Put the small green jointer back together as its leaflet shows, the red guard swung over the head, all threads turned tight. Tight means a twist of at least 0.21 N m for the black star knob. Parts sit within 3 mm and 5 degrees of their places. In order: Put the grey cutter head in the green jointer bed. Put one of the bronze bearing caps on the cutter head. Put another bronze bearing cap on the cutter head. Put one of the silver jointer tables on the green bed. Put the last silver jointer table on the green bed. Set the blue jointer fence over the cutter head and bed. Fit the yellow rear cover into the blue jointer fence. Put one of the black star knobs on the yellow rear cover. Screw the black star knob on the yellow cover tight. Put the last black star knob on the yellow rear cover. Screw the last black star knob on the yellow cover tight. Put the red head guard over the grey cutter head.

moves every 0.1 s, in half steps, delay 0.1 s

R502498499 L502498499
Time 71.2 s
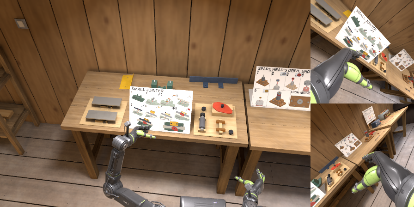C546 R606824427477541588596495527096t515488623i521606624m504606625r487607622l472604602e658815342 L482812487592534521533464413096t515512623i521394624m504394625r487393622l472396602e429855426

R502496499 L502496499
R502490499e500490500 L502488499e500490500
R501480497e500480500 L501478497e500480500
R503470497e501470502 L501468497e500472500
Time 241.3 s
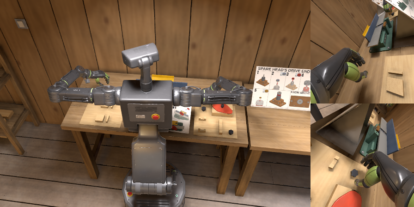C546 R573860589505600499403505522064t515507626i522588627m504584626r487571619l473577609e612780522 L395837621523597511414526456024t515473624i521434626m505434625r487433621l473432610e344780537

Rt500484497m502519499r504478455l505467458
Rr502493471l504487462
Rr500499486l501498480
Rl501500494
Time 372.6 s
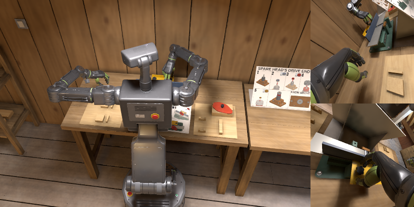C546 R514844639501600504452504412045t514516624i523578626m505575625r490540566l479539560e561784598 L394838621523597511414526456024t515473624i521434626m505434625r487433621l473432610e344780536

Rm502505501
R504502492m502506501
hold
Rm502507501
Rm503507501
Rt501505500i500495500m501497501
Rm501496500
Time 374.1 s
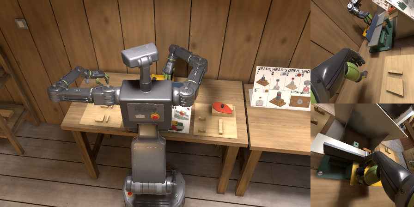C546 R514844638502600504453505412028t515523625i524566626m506568626r490540566l479539560e561784598 L394837621523597511414526456024t515473624i521434626m505434625r487433621l473432610e344780536

Rt501516496i499492497m500491497r500500497l500500497
Rt501519495i499490497m500489496l501500497
R504500499500508500500r500500497
R504498499500530500500t501517496r500500497l501501497
R502498499500552500500e537496484
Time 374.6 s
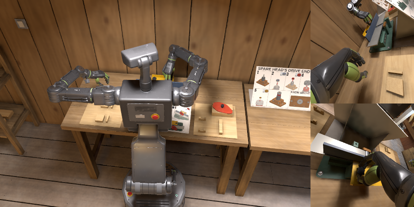C546 R514844638502600504451505413025t515526624i524565625m506566625r490540563l479539557e561784598 L394837621523597511414526456024t515473624i521434626m505434625r487433621l473432610e344780536

R502498499502572499500t503517496r500500497
R503498501502590499500r500500497l500500498
R503498501500604500500e573490456
R504496501501606502500r500501497l500500498
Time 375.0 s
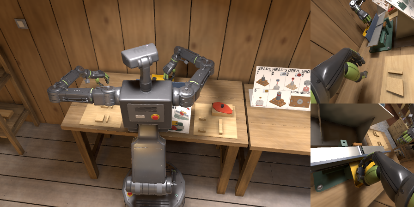C546 R514844638505600503414506449025t515526624i524565625m506567625r490540560l479540554e573784592 L394837621523597511414526456024t515473624i521434626m505434625r487433621l473432610e344780536

R504496501503600501500
R503496501503594501500e543462465 Le500500500
R503496501501584502500i498490497r499501499l500501499
R504496499501572502500
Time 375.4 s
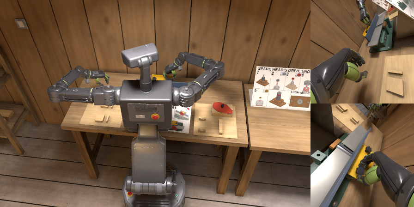C546 R514844638506600499403506522025t516526624i524566625m506566625r490541557l479540552e586778583 L394837621523597511414526456024t515473624i521434626m505434625r487433621l473432610e344780536

R504496499500566500500e507454489
R504496499500566500500r500502499l500501499e501466496
R504496499500566500500e503494497
R504496499502566499500
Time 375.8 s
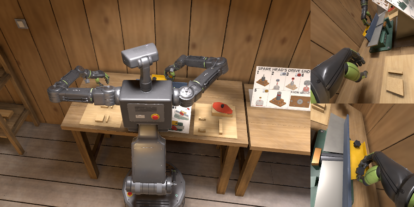C546 R514844638504600496427506568025t516526624i524566625m506566625r490542556l478541551e588770581 L394837621523597511414526456024t515473624i521434626m505434625r487433621l473432610e344780537

R503496497502568499500
R503496497500578500500
R502496499500592500500
R501496497499602498500e446502545
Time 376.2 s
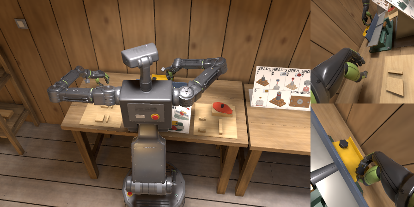C546 R514844638501600495472505596025t516526624i524566625m506566625r490543556l478542551e586772583 L394837621523597511414526456024t515473624i521434626m505434625r487433621l473432610e344780536

R501496497500608500500
R501496497500612500500
R501496497499612498500e417510547
R501496497499612498500 Le501498502
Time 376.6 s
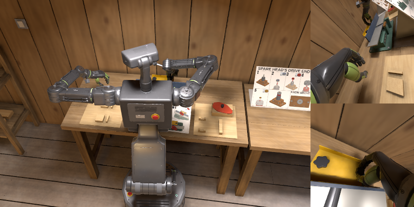C546 R514844638497600495550506586025t516526624i524565625m506566625r490543556l478542551e573774593 L394837621523597511414526456024t515473624i521434626m505434625r487433621l473432610e344780536

R501496497500612500500e421500533
R501496497500606500500e425486527 Le499496504
R501496496500596500500e432470518
R499496498500582500500e445472512
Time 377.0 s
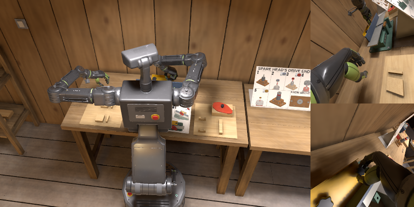C546 R514844638495600499598505521025t515526624i524565625m506566625r490543556l478542551e556774600 L394838621523597511414526456024t515473624i521434626m505434625r487433621l473432610e344781536

R499496498500566500500
R499496498499542503500
R499496498499518503500
hold
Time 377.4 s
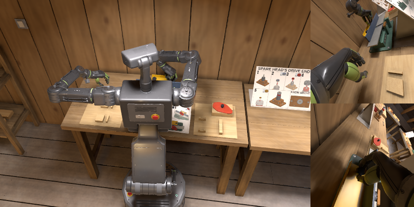C546 R514844638495600501596505471025t515526624i524565625m506567625r490543556l478542551e549772602 L394837621523597511414526456024t515473624i521434626m505434625r487433621l473432610e344780536

hold
Rt502512497i499494499m500492498
R499496498501496502500t500504499i500498499m500498499
R499494498501492502500t500499500i500501500m500501500
R499494498501486502500t500496500i500503500m500503500
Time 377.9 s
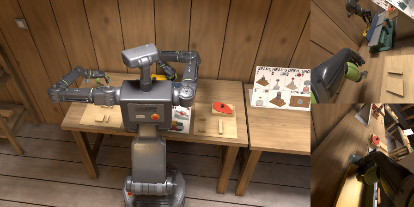C546 R514844638495600501595505470026t515526624i524566626m506567626r490543556l478542551e548772602 L394837621523597511414526456024t515473624i521434626m505434625r487433621l473432610e344780536

R499494498500472500500t500494500i500505500m500505500e503480497
R502496499500454500500t500490500i499511499m500510499r500499502l500499501e502462495
R504494499500434500500t500493500r500498506l501498505
R506494498500416500500i499506500m500505499r500498505l500498504
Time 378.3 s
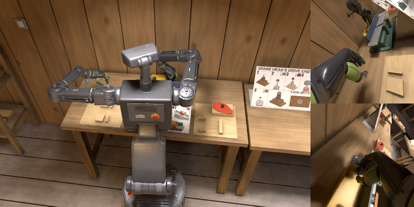C546 R513843638495600501599505491038t515520624i524572625m506574626r490543556l478541551e549767601 L394837621523597511414526456024t515473624i521434626m505434625r487433621l473432610e344780536

R505494496500404500500r500497505l501499506
R503492497500396500500m500499500r500498503
R502494499498392501500i500499500r500499503l501500504
R502498499498392501500l500500502e572490465
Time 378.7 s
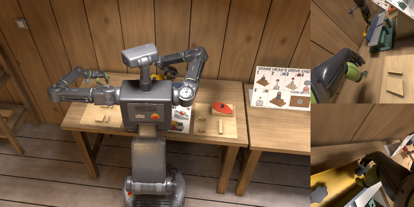C546 R513842638496600497581505559047t515516624i523579625m506579625r490539563l479539557e560762597 L394837621523597511414526456024t515473624i521434626m505434625r487433621l473432610e344780536

R501500497501392502500r500500502e574490458
R501498497501392502500r500501501l500500501
R501498497501398502500r500501501e561502458
R503498497501404502500r500501501
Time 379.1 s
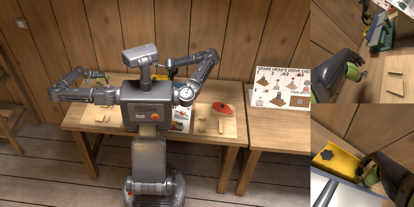C546 R513842638500600494510506599047t515516624i524578625m506578625r490539565l478539559e576761588 L394837621523597511414526456024t515473624i521434626m505434625r487433621l473432610e344780537

R503500497499416503500
R502498499499432503500e513490484
R503498501501442502500
R502498499501444502500e512514493
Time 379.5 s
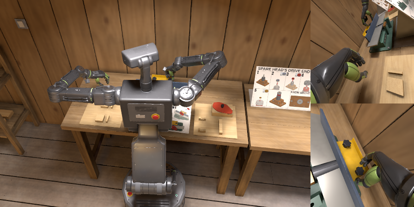C546 R514842638504600495444506582047t515516624i524578625m506578625r490540566l479539560e584759582 L394837621523597511414526456024t515473624i521434626m505434625r487433621l473432610e344780537

R502498499500444500500e518546498
R502498499500442500500e519568499
R504500499501440502500e513574502
R503500497501434502500e501574508
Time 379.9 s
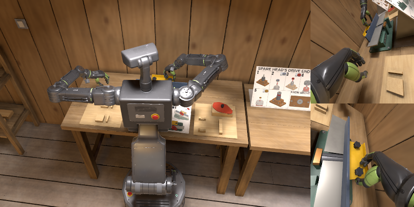C546 R514842638505600497414506551047t515516624i524578625m506578625r490540566l479539560e587772581 L394837621523597511414526456024t515473624i521434626m505434625r487433621l473432610e344780536

R501498497502422499500e485580516 Le501500504
R501500496502408499500
R503504497500400500500
R501506497500394500500
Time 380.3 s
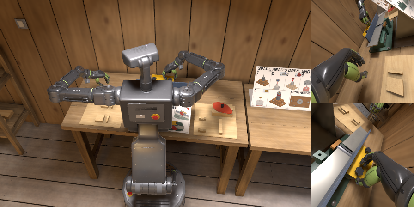C546 R514842638506600501401506491047t515516624i524578625m506578625r490540566l479539560e581785587 L394837621523597511414526456024t515473624i521434626m505434625r487433621l473432610e344780536

R501508497500398500500
R503508497500408500500
R503504497502428499500e440494533
R503504497501448497500
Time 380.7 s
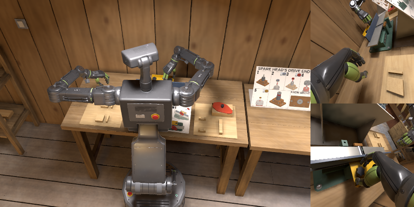C546 R514844638503600503427504432047t515516624i523577625m506578625r490540566l479539560e569788594 L394837621523597511414526456024t515473624i521434626m505434625r487433621l473432610e344780536

R505502496501472497500
R506502494501490497500i501502500
Ri501503500m502503500
hold
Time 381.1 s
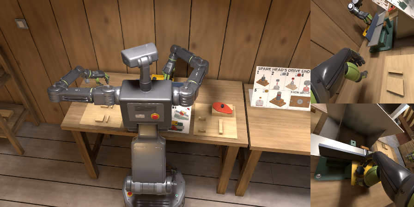C546 R513845638502600503444504417045t515516624i523576625m505576625r490540566l479539560e563787597 L394838621523597511414526456024t515473624i521434626m505434625r487433621l473432610e344780536

Ri502503500m502504501
Rm502504501
Ri502503500m502505501
Rt500505500i500496500m501496500
Rm501495500
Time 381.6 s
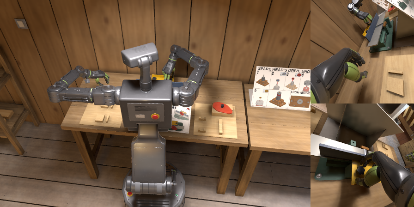C546 R514845639502600503444504417046t515516624i524577625m506577626r490540566l479539560e563787597 L394837621523597511414526456024t515473624i521434626m505434625r487433621l473432610e344780536

Rt500505500i500495500m500495500
Rt500504500i500496500m500495500
Rt500504500i500496500m500495500
Rt500504500i500496500m500495500
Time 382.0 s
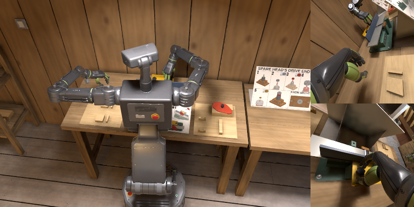C546 R514845638502600503445504417033t515522624i524570625m506569625r490540566l479539560e563787597 L394837620523597511414526456024t515473624i521434626m505434625r487433621l473432610e344780536

Rt500504500i500496500m501500500
R502498499t500499500i500496500
Rt500499500i500496500
Rt500509498i499497499m500494498r500500499l500500499
Rt502521494i499491497m499489496r500500497l500500497
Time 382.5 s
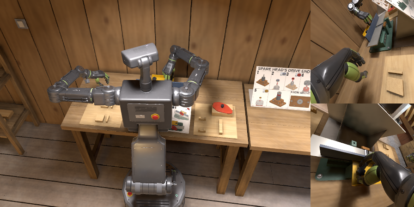C546 R514845638503600504445505417029t515523624i524567626m507568625r490540566l479539560e563787597 L394837621523597511414526456024t515473624i521434626m505434625r487433621l473432610e344780536

Rt503531490i498486495m499485494l501500497
R502498499502508499500t502527491i498487496r500500497e504494499
R501498497500528500500t501519494i498491497m500489496r500500497l501501498e520496491
R501498497500552500500t501520494l501500498
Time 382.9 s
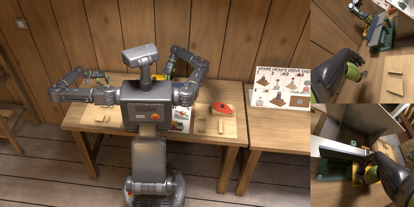C546 R514845638504600504441505420025t515526624i524566625m506567625r490540563l479539557e563786597 L394837621523597511414526456024t515473624i521434626m505434625r487433621l473432610e344780536

R502498499501572502500r500500497l500500498
R503496501503588501500t502519495i499491498m499489496r500500497l500500498e567494463
R503496501502600499500t502522493i499490497m499488495l500500498
R503496501500604500500t502525492i498488497m499486495r500501497l500501498
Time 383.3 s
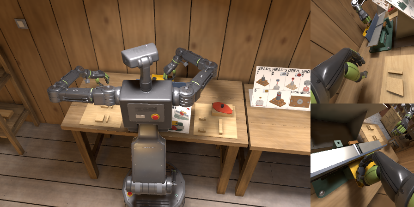C546 R514845638506600502406506466025t515526624i524566625m506567625r490540559l479540554e575786591 L394837620523597511414526456024t515473624i521434626m505434625r487433621l473432610e344780536

R501496502501596502500t502527491i498486496m499484494l500501498e553468459
R503496503503588501500
R503496503502582499500t502528490i498487496m499485494r499501499l500501499
R503496503502574499500l500501499
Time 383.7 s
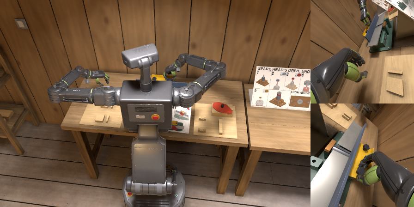C546 R514845638505600498407506536024t515526624i524565625m506566625r490541557l478541552e587780582 L394837620523597511414526456024t515473624i521434626m505434625r487433621l473432610e344781536

R505496502502568499500
R505496502500568500500r500502499e503488497
R505496502500572500500
R505496502502576499500t501525491i498488496m500486494
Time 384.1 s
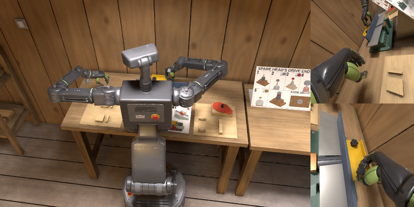C546 R513845638503600495438506578024t515526624i524566625m505566625r490542556l478542551e589775580 L394837621523597511414526456024t515473624i521434626m505434625r487433621l473432610e344780537

R504496501501584497500t501526491
R504496501499594498500t501528490i498487496m500485494
R506496500500602500500
R506496500500606500500
